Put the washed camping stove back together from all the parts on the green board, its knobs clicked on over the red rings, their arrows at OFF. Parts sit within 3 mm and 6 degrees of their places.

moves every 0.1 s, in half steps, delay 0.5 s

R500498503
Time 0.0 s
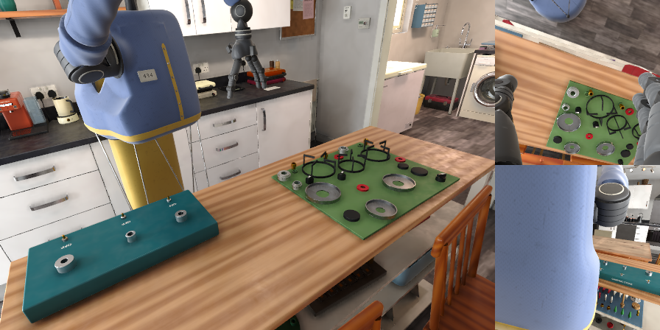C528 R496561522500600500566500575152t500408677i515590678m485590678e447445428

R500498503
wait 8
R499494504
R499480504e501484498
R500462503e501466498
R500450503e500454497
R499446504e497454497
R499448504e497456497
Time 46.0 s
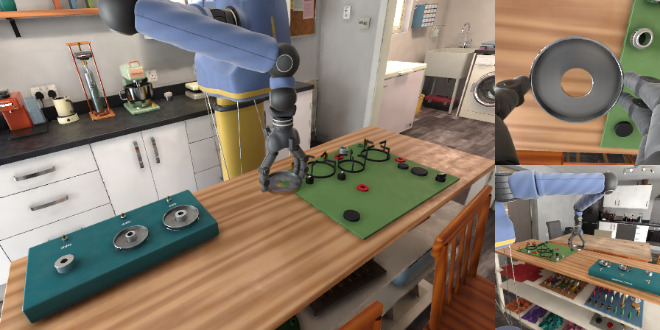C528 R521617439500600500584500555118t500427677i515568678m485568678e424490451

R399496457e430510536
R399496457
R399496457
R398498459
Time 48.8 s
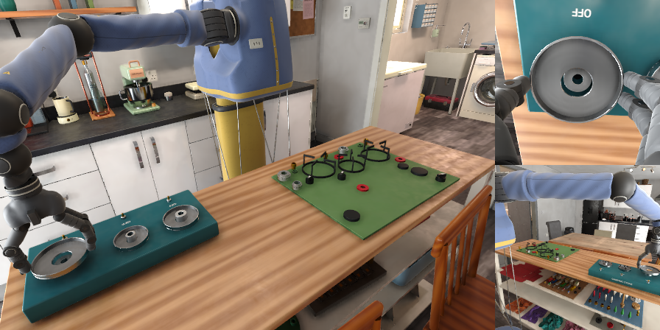C528 R377623373500600500584500555118t500427677i515568678m485568678e370503479

R501496507
R503498508
R503500508
R502504505
R500506504
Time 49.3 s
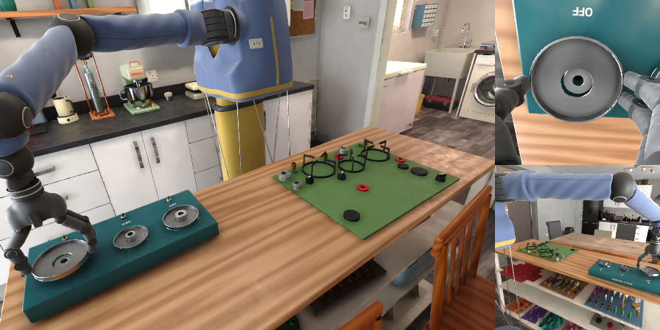C528 R377623373500600500584500555118t500427677i515568678m485568678e370503479

R501508503
R502508505
R502506505
R500506504
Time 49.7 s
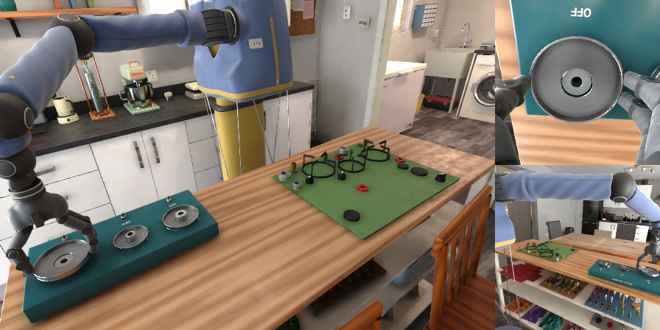C528 R377624374500600500584500555118t500427677i515568678m485568678e370503479

R501506503
R500506504
R500506504
R500504504
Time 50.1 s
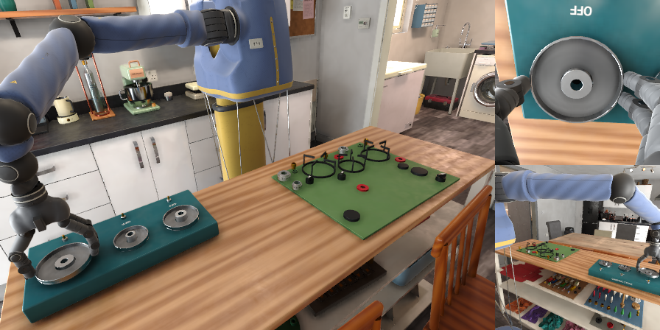C528 R377627374500600500584500555118t500427677i515568678m485568678e370504479

R500494504
R500494504
hold
hold
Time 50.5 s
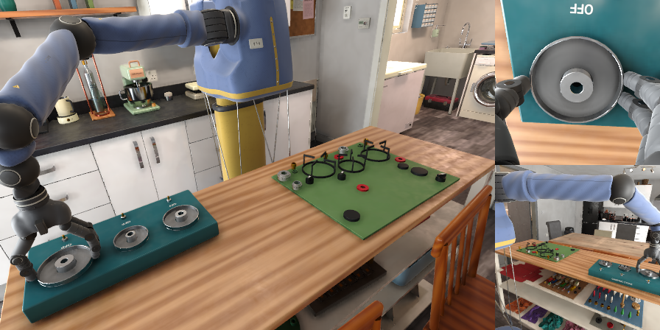C528 R377629374500600500584500555118t500427677i515568678m485568678e371505478

hold
hold
Rt500513501
Rt500506501i500495501m500495501
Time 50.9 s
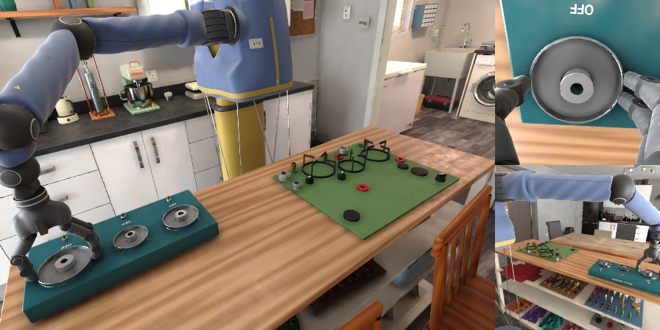C528 R377630374500600500584500555118t500427677i515568678m485568678e371505478

Rt500499500i500501500m500501500
R500492504t500498500i500502500m500502500
R500488504t500497500i500503500m500503500
R503480504t500497500i500503500m500503500
R503472504t500499500
R503466504t500501500i500502500m500502500
R501464503t500502500
R500476504
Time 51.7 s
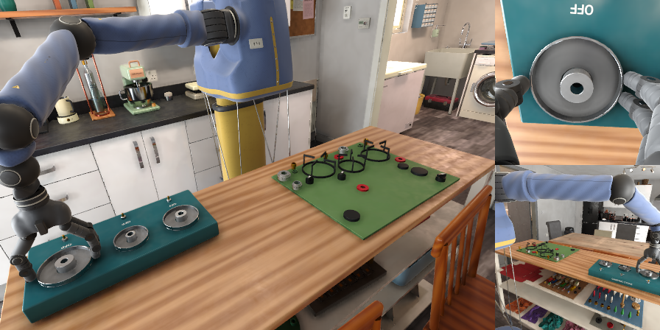C528 R377629374500600500584500555122t500425677i515569678m485569678e371505478

Rt500501500
hold
hold
R504480506t500505500i500497500m500497500
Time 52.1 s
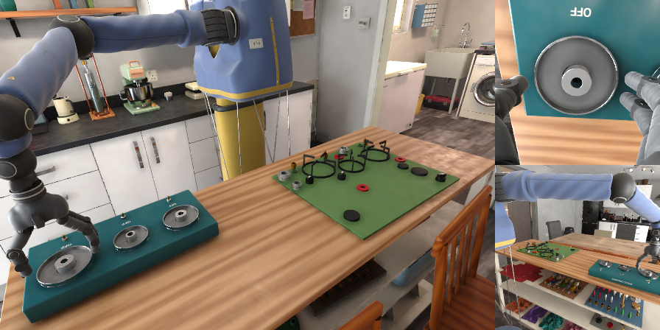C528 R377624374500600500584500555126t500424677i515572678m485572679e369504479

R512466512t500513500i500489500m500489500
R536468532
R560478552500498500500t500508500i500489500m500489500
R576486564501496498500t500505500i500489500m500489500
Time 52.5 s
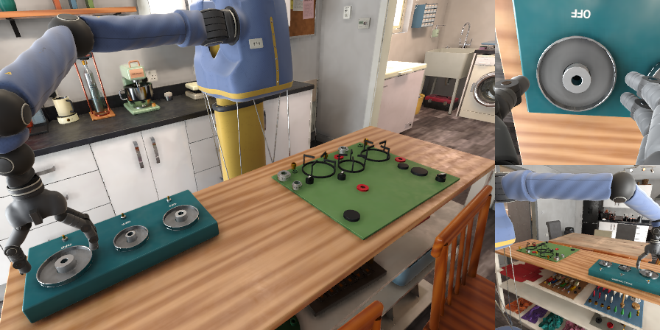C528 R377622374500600500584500555125t500425677i515572679m485572679e369503480

R584492570503492499500t500504500i500489500m500489500
R588494572503490499500t500506500i500489500m500489500
R588496572501488498500t500508500i500489494m500489494e488500516
R588496572501486498500t500509500i500488489m500488489
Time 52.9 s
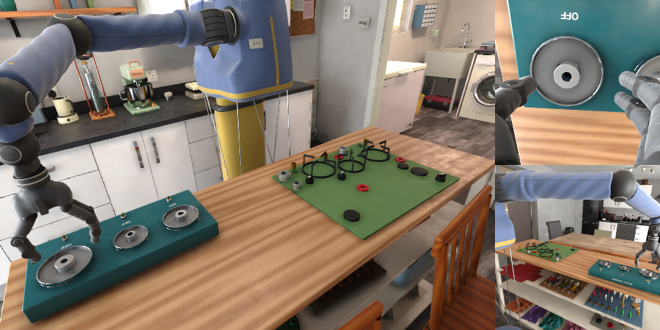C528 R382617378499600499584501555104t500436677i515563678m485563679e366503483

R588496572503484499500t500508500i500487483m500487483
R589498574503484499500t500511492i500488487m500489487
R587498574504486497500t500512487i500490493m500490493
R588498572502486496500t500512484i500497498m500497498
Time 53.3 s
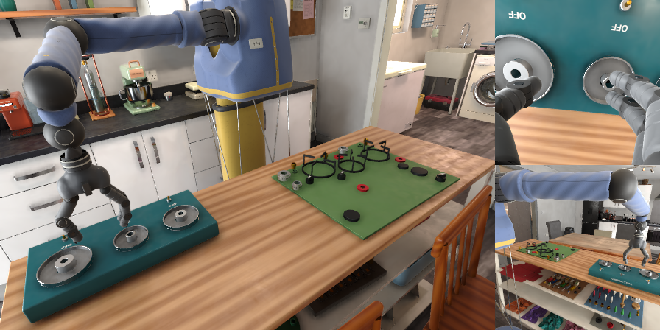C528 R400616392499600499580501560085t500442677i515550678m485550678e359504490

R588498572501484498500t500511489i500496500m500496500
R588498572503484499500t500508495i500498500
R590498573503486499500t500505500i500499500m500499500
R588498572503486499500t500496504i500497499m500497499
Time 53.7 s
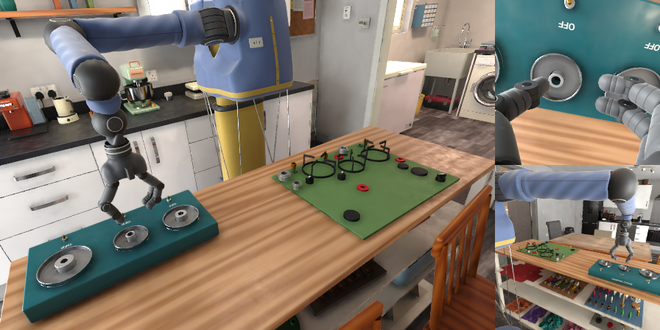C528 R418616407499600499573501568055t500455673i515533661m485533661e356505492

R588496572501486498500t500494502i500499500m500499500
R588496572501484498500t500503498
R587498574501484498500t500505496i500503500m500503500
R588498572503486499500t500501498i500501500m500501500
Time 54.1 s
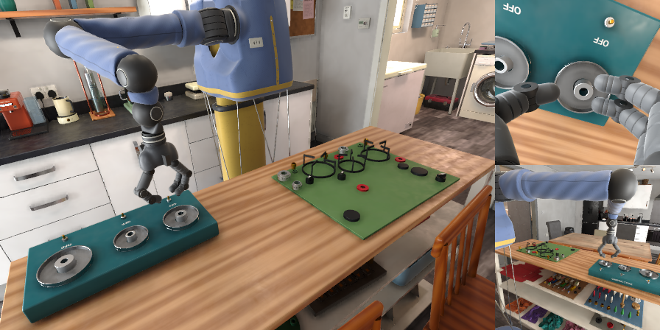C528 R437616422499600499565501576038t500468659i515528660m485528661e357505491

R586498571503486499500t500502500
R587496569501486498500t500502500i500499500m500499500
R586496571501486498500
R588496572503484499500e570446449
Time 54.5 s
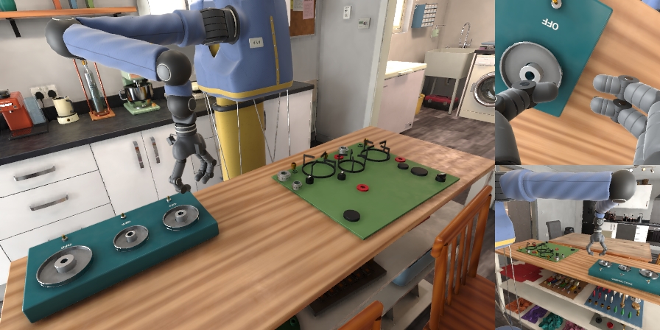C528 R455616437499600499556501583038t500467660i515527660m485527660e362504486

R588496572503484499500e580440447
R596494578501484498500e592448444
R594494577500484500500e593472446
R585498573503486499500e587490455
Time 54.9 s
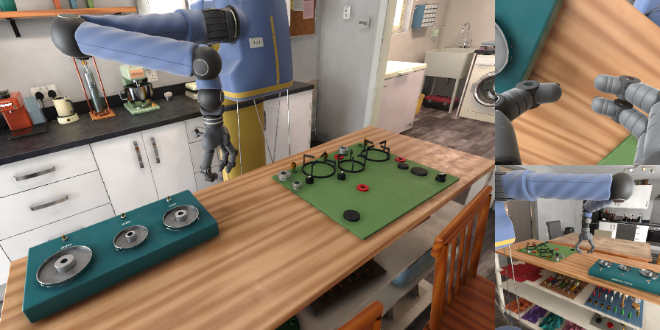C528 R474616452500600499547501588036t500470659i515528660m485528660e372503478

R584496570501486498500e593494457
R584498570501484498500e601492459
R586500571501484498500
R588502572501486498500
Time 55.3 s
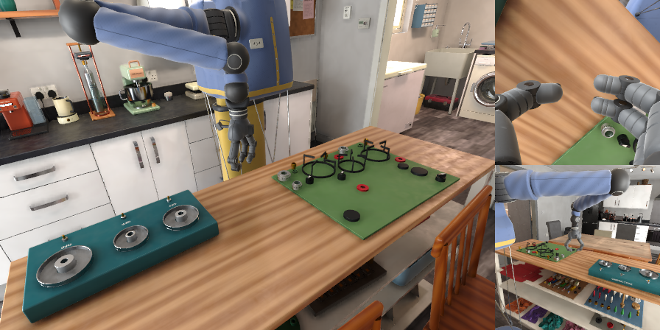C528 R492616467500600499537501593035t500471659i515528660m485528660e389494466

R586506571500486500500
R584514570502486501500e623508473
R583522567501486498500e619514481
R576540564501490498500e611530485
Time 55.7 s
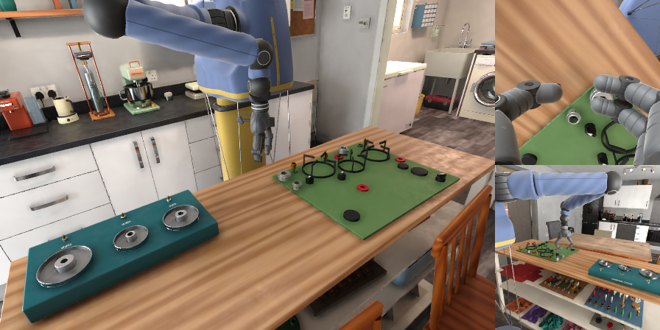C528 R510616482500600499526501596035t500471659i515528660m485528660e412491455

R566552557501494498500e601548492
R546558539501496498500e566552495
R523556522e534544498
R507542510e507536499
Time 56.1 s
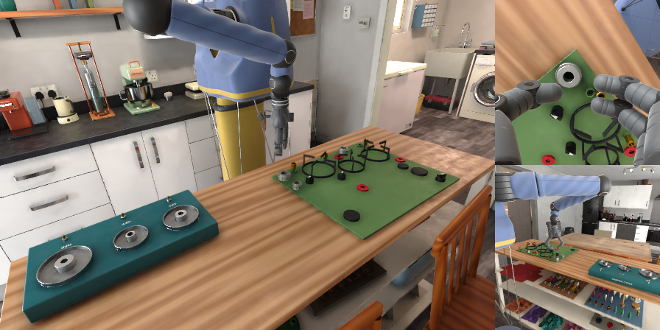C528 R529618496499600500516500599035t500471659i515528660m485528660e440492448

R500526504
R499512502
hold
hold
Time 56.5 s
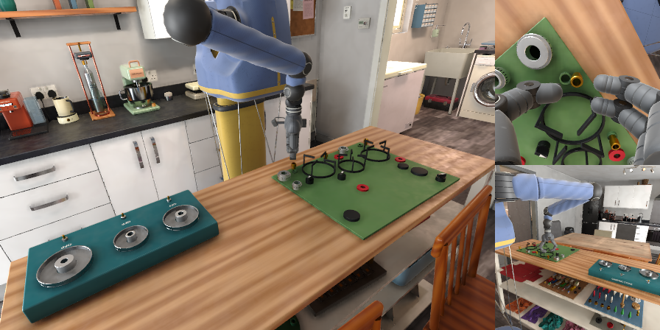C528 R541632506499600500512500599035t500471659i515528660m485528660e466501445

R501504498t500503500i500496500m500496500
R501512494t500504500i500495500m500495500
R501518494t500504500i500495500m500495500
R501520498t500503500i500495500m500495500
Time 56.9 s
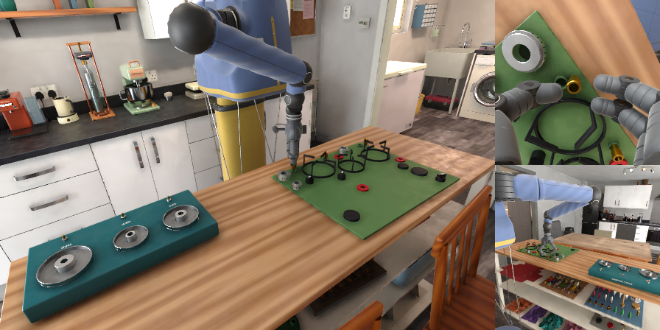C528 R541635507500600500512500599035t500471659i515528660m485528660e466505445

R502514501t500503500i500495500m500495500
R501508503t500503500i500495500m500495500
Rt500504500i500495500m500495500
Rt500504500i500495500m500495500
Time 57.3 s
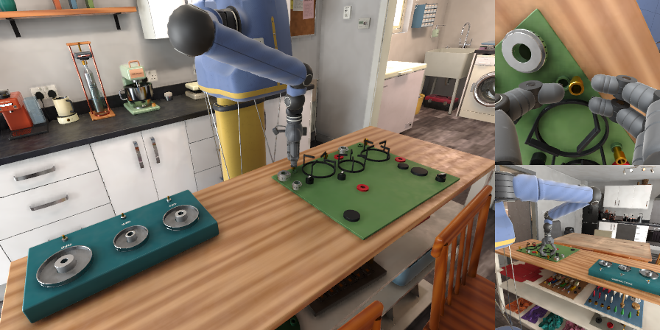C528 R542637506500600500512500599028t500474659i515524660m485524660e465506445

Rt500504500i500495500m500495500
Rt500504500i500495500m500495500
Rt500499500i500495500m500500499
Rt500501499i500499499m500499499
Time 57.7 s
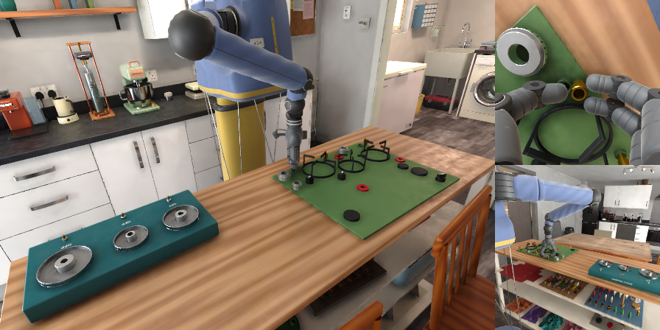C528 R542641505500600500512500599019t500477659i515519660m485519660e465508445

Rt500505497i500498498m500496498
Rt500507496i500497497m500495498
hold
R501496503t500506498i500495498m500494498
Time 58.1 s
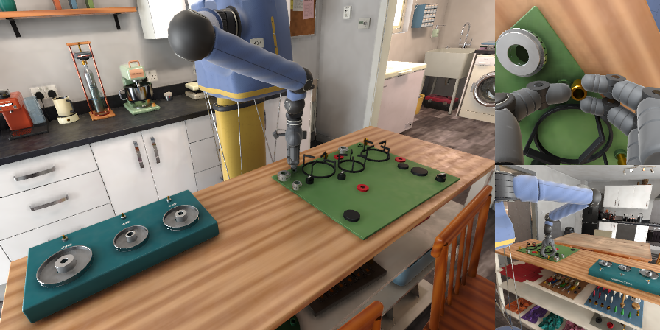C528 R542641505500600500512500599010t500481659i515513660m485514661e465508445

R501490503
R501476503
R497460501m500493496
R488440492t500506497i500495497
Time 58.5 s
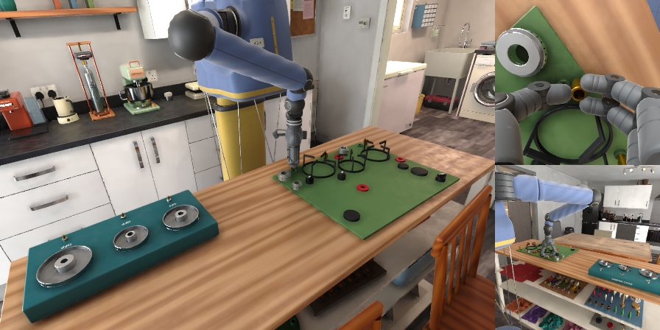C528 R542641505500600500512500599008t500482658i515513659m485514660e465508445

R475424482i500494497m500492496e450440503
R456426466t500507496i500493496
R436438453502502501500
R421456441
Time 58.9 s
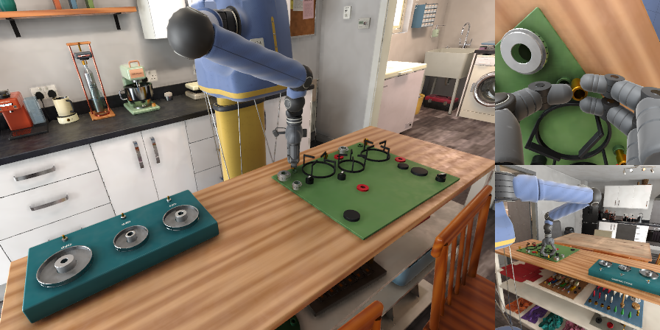C528 R542638505501600500512500599008t500483658i515512660m485514661e465507445

R417468437502502501500m500491495
R415480436502504501500e368494533
R418486435e370494537
R417492437499502502500e382504540
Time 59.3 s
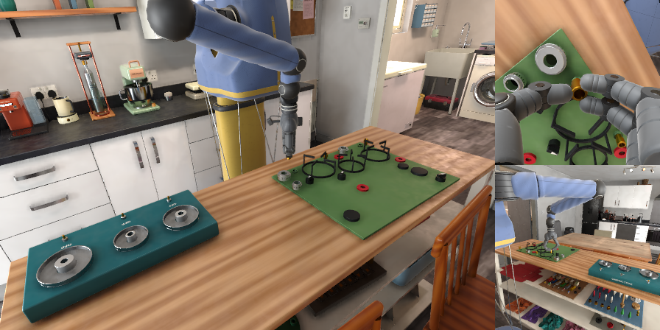C528 R534623499501600500512500599008t500483658i515512660m485514661e454496446

R416494434499502502500e382510544
R414498433501504503500e388514547
R411496434e395516550
R413498435500504500500e405514553
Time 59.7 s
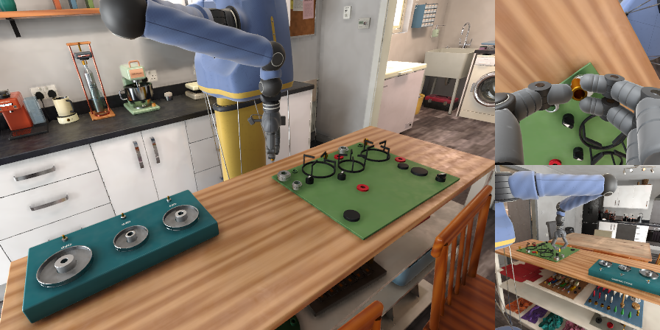C528 R516618485501600502514498599008t500483658i515512660m485513661e425492451

R415498436
R416496434
R414498434499502502500
R414496434499504502500e439514546
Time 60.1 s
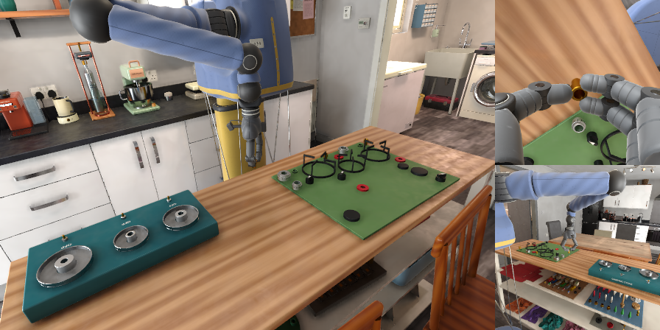C528 R498617470501600503516497599008t500483658i515512660m485513661e400494460

R416496434499504502500e445510543
R416496434499504502500
R413498435
R414498434500502500500
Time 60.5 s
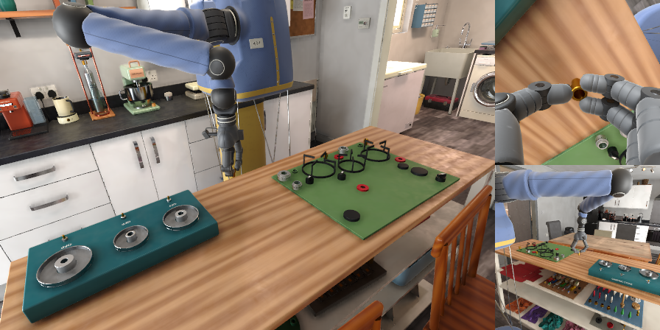C528 R479617455501600503518497598008t500483658i515512660m485513661e380497471

R414496434500504500500
R416496434
R416496434499502502500
R415496436499504502500
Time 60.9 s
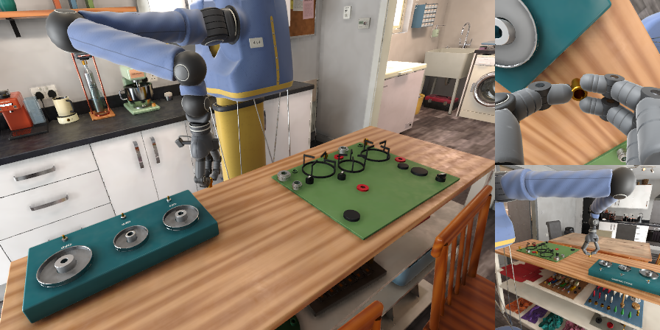C528 R461617441501600504520496598008t500483658i515512660m485513661e368500481

R415496436
R414496434499502502500e498498504
R415496432499502502500e504494495
R417494433499504502500e510494489
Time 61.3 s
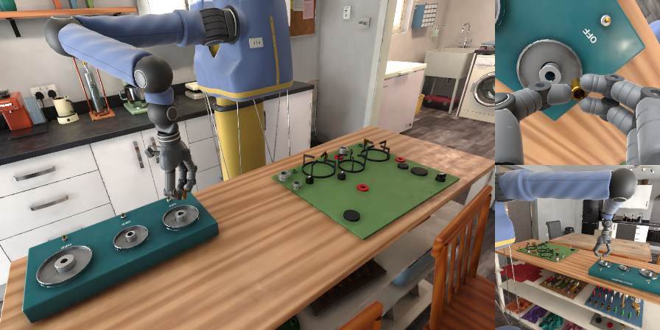C528 R442617426502600505522495597008t500483658i515512660m485513661e361503488

R416494434e510494487
R416494434497502501500e520496481
R414496434499504502500e529494471
R415498432t500507497m500491494e534492465
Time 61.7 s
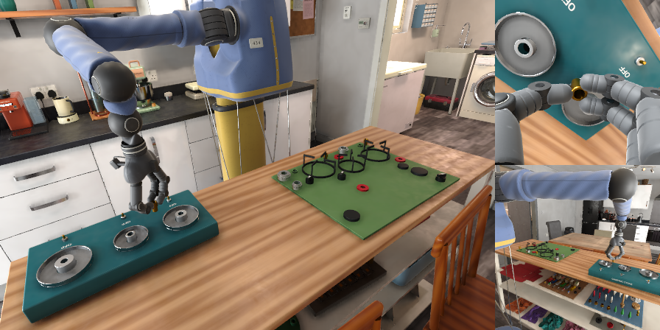C528 R423617411502600506524494597008t500483658i515512660m485513661e358504490

R417498433e540492461
R416500434496502503500e552494454
R419502436
R434508447
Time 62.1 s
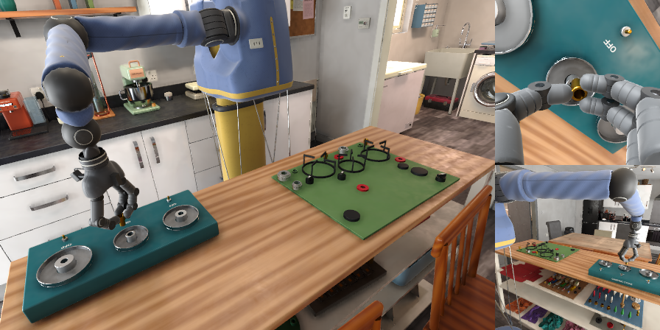C528 R405617396503600507526493596008t500483658i515512660m485513661e360503488

R452512462
R474516479
R494516495
hold
